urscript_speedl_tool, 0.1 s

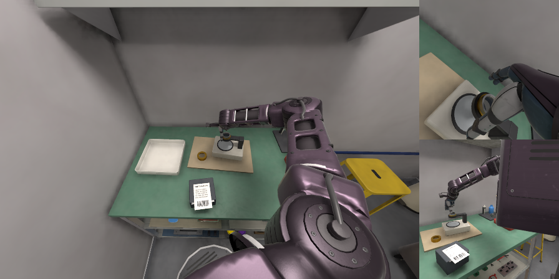R 66 536 548, 0 100 0, 9 0 100, 81, tips 12 -11 103, 20 89 104, 5 90 106, -8 34 56, -18 32 50. Base. Head -33 47. Camera 713, 0 73 68, 100 0 0

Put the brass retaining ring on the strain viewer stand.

speedl(in_tool([0.229, -0.097, 0.039, 0.00, 0.00, -0.44]), a=5)
rq_move(0)
set_thumb([0.000, 0.000, 0.000])
set_index([0.000, 0.000, 0.000])
set_middle([0.000, 0.000, 0.000])
set_ring([0.000, 0.000, 0.000])
set_little([0.000, 0.000, 0.000])
set_base([0.000, 0.000, 0.00])
set_head([0.00, 0.00])
